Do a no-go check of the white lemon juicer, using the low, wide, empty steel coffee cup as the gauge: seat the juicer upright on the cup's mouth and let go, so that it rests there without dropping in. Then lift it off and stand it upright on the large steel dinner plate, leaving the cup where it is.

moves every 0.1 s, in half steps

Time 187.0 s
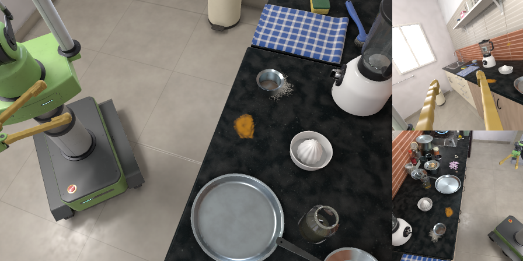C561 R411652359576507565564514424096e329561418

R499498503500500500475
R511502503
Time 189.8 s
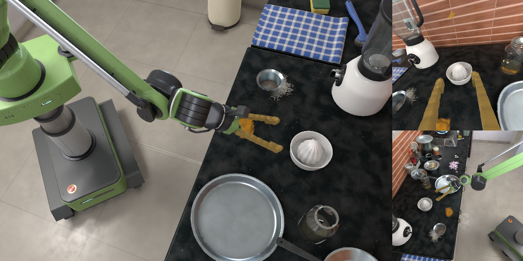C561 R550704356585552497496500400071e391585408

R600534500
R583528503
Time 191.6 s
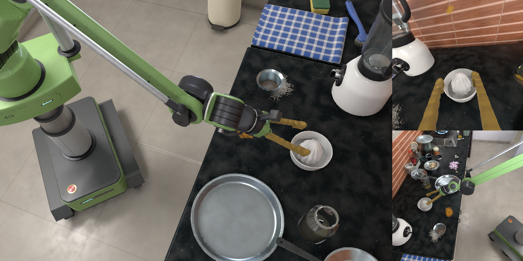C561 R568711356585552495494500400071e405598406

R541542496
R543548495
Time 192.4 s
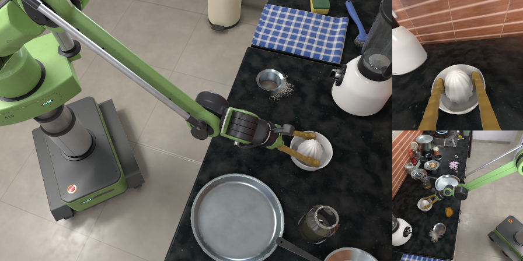C561 R578726354585552495494500400071e416612403

hold
hold
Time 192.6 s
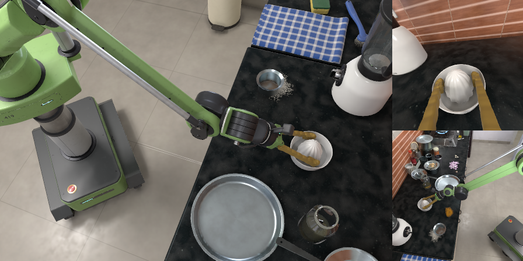C561 R578726354585552495494500400071e416612403

R498498501500500500483
hold
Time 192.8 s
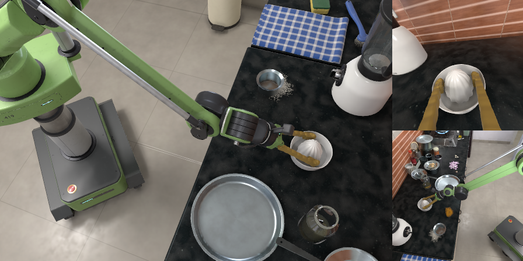C561 R577726354585552495494500400071e416612403

hold
hold
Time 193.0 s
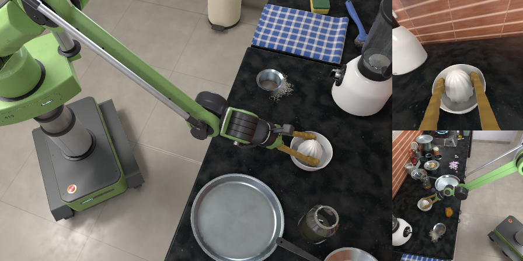C561 R577726354585552495494500400064e416612403

hold
hold
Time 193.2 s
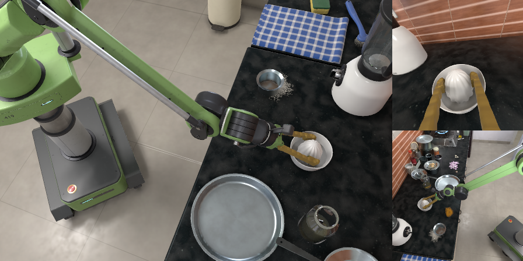C561 R577726354585552495494500400064e416612403

hold
hold
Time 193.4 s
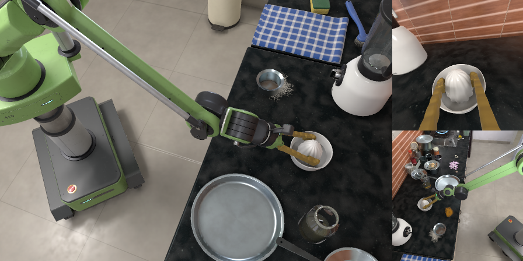C561 R577726354585552495494500400064e416612403

R500494504
R496478514
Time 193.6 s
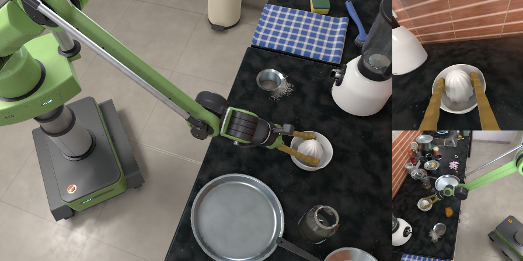C561 R578725355585552495494500400063e416611403

R491460525
R482438546500496500500
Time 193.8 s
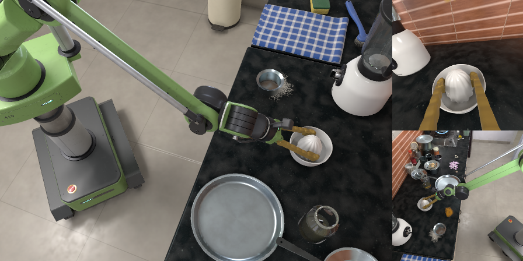C561 R576721358585552495494500400063e414609404

R477426563500494500500
R471426577500492500500
